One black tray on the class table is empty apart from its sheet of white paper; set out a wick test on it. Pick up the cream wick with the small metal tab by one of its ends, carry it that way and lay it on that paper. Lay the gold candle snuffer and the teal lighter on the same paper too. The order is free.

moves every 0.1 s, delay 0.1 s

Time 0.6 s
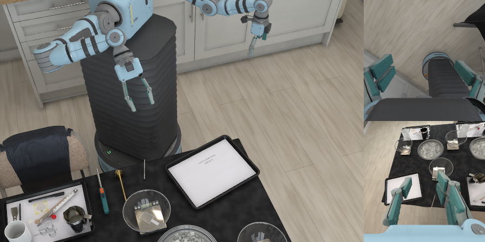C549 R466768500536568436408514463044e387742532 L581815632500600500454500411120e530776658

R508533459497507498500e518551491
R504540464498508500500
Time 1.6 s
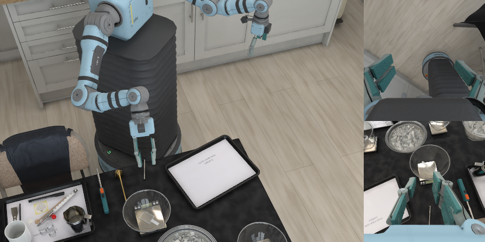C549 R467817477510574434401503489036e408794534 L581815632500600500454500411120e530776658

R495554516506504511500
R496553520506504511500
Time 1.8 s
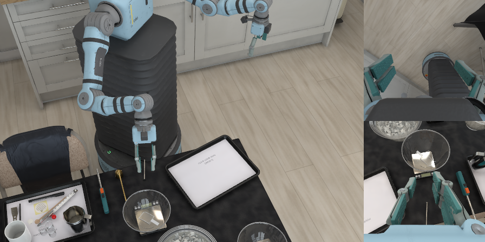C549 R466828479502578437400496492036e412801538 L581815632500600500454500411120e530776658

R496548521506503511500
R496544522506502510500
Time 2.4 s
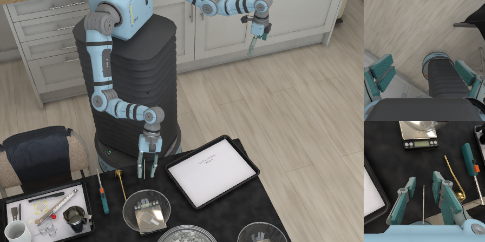C549 R464853490485582446403478494036e422815551 L581815632500600500454500411120e530776658

hold
hold
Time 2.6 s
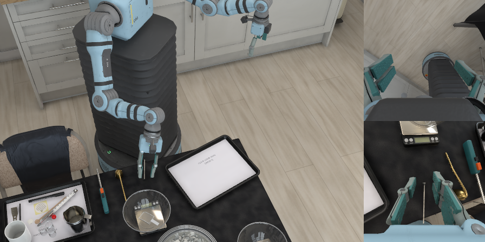C549 R464854491484583446403478494036e422816552 L581815632500600500454500411120e530776658

R499501499
R498503499500500501486
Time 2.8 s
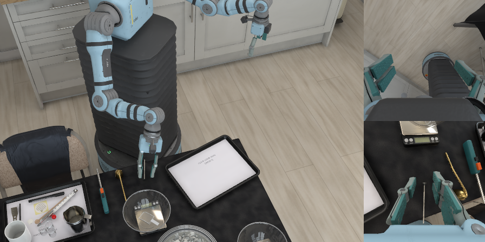C549 R464854491485583446403478494036e422816552 L581815632500600500454500411120e530776658

R498505499
R498505499500501500500
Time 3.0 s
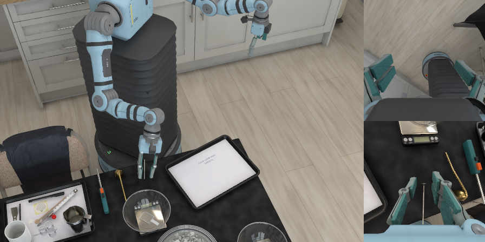C549 R463855491484583446403477494027e422816552 L581815632500600500454500411120e530776658

R498505500
R498505500
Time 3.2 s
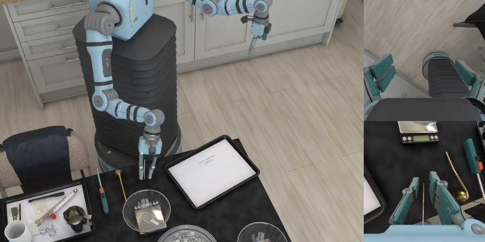C549 R463856490484583446403477495022e422816553 L581815632500600500454500411120e530776658

R499506500
R499506499
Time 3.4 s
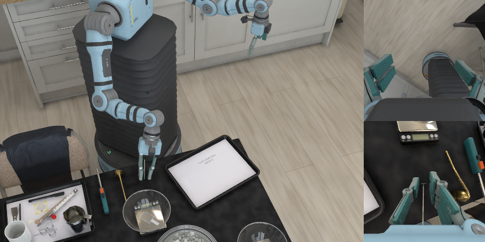C549 R463857490484583446403477495022e422816553 L581815632500600500454500411120e530776658

R499505500
R499505500
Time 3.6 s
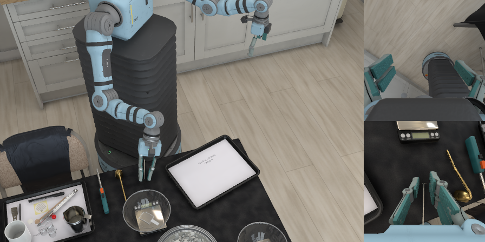C549 R463859490483583446403477495022e422817553 L581815632500600500454500411120e530776658

R498505500
R498505499
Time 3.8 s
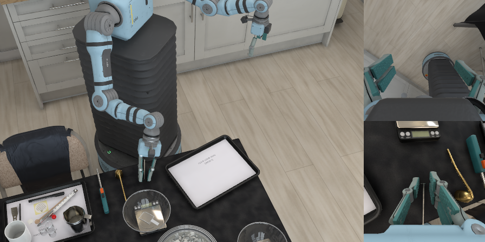C549 R462860490484583446403477495022e421817553 L581815632500600500454500411120e530776658

R499505499
R499505500
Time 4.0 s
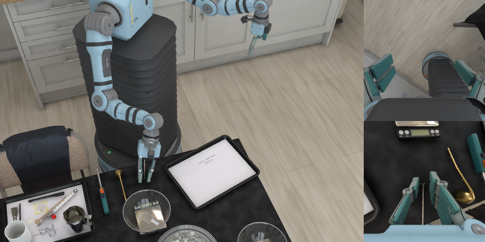C549 R462861490483583446403477495022e421817554 L581815632500600500454500411120e530776658

R500500500
hold
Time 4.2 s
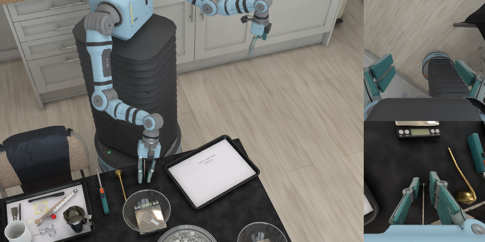C549 R462861490484582446403478495022e421817554 L581814632500600500454500411120e530776658

hold
hold
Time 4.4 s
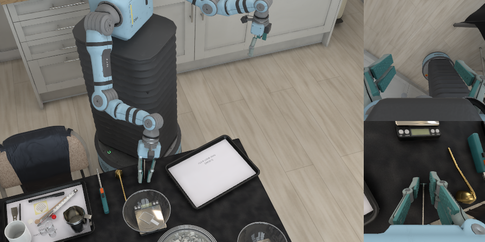C549 R462861490484583446403477495022e421817554 L581815632500600500454500411120e530776658

hold
hold
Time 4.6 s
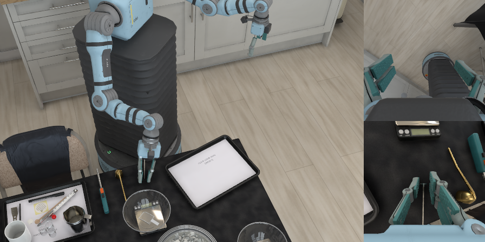C549 R462861490484583446403477495022e421817554 L581815632500600500454500411120e530776658

R500500500500500500492
hold
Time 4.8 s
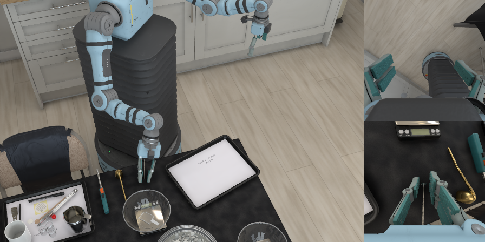C549 R462861490484583446403477495022e421817554 L581815632500600500454500411120e530776658

R500501500500500500486
hold
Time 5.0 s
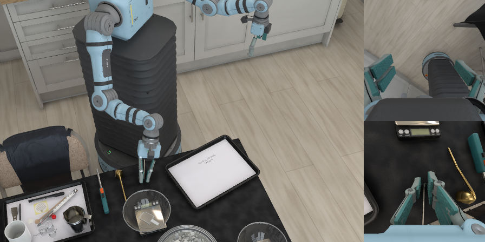C549 R462861490484583446403477495013e421817554 L581815632500600500454500411120e530776658

hold
R500502500
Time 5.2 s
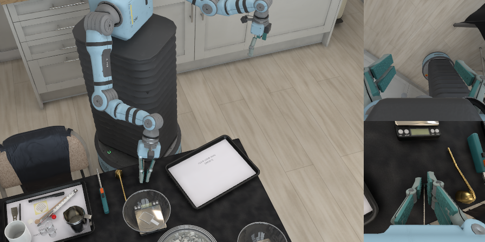C549 R462861490483583446403477495010e421817554 L581814632500600500454500411120e530776658

R501501500
R501498500
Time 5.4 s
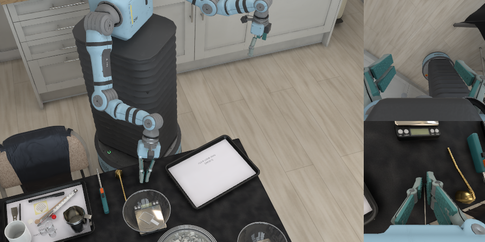C549 R462861490483582446403477495009e421817554 L581814632500600500454500411120e530776658

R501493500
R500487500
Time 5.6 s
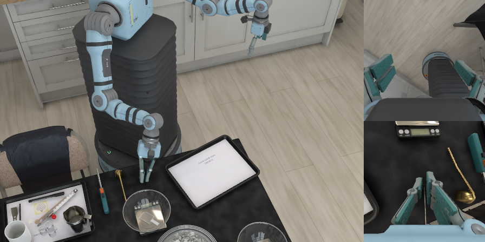C549 R462861490484583446403477495008e421817554 L581815632500600500454500411120e530776658

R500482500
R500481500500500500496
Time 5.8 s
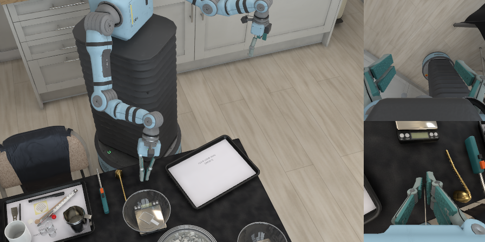C549 R462858490484583446403478495008e421816553 L581815632500600500454500411120e530776658

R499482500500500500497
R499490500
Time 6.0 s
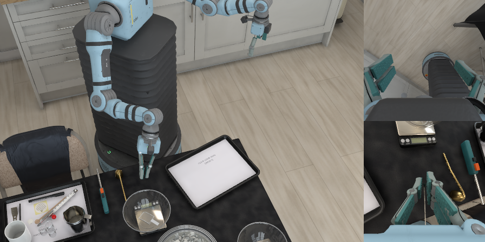C549 R462854490484583446403478495009e420815552 L581815632500600500454500411120e530776658

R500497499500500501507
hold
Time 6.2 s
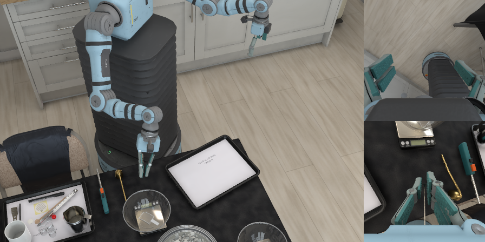C549 R462852490484583446403478495010e420815551 L581815632500600500454500411120e530776658

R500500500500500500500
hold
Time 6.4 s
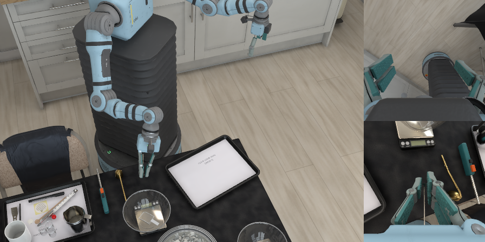C549 R462852490483583446403477495011e420815551 L581815632500600500454500411120e530776658

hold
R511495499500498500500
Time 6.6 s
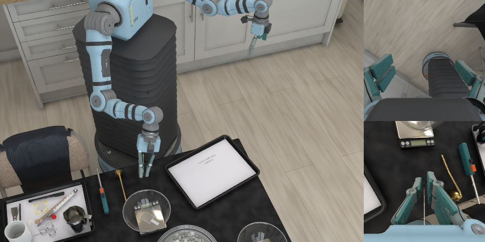C549 R462852490484583446403477495011e420815551 L581815632500600500454500411120e530776658

R523491497500495500500
R535490495500490500500
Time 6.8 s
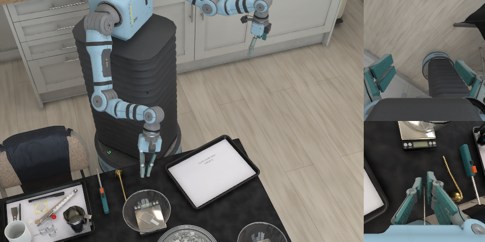C549 R465851489485583446403477493010e422815551 L581814632500600500454500411120e530776658

R542492493500485500500
R547494493499482499500
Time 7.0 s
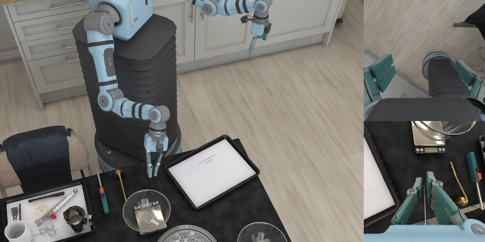C549 R473849488489583445404477485009e428814551 L581815632500600500454500411120e530776658

R550497493499481498500
R552501493499481499500
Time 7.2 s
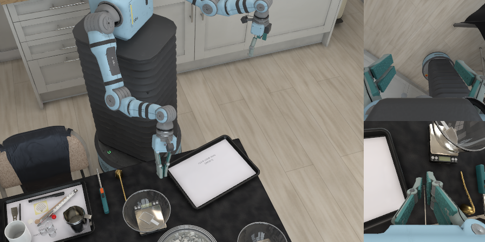C549 R483848486496583444407477472008e435813551 L581815632500600500454500411120e530776658

R551505493499482499500
R545509494500485498500
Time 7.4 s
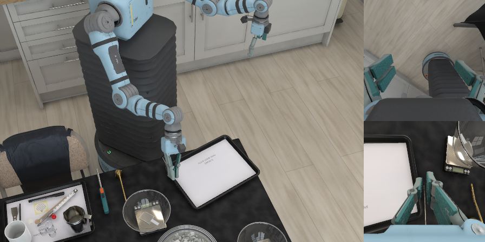C549 R494849485503583444411476461008e443811552 L581814632500600500454500411120e530776658

R537513495500488498500
R526515497499492498500
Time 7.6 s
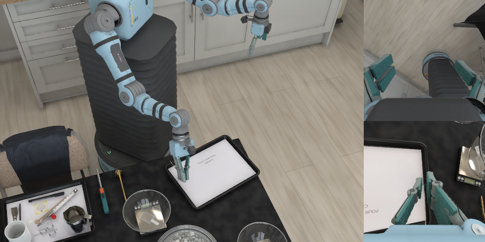C549 R503851483508583445416477452008e450808553 L581815632500600500454500411120e530776658

R516514498
R510514499
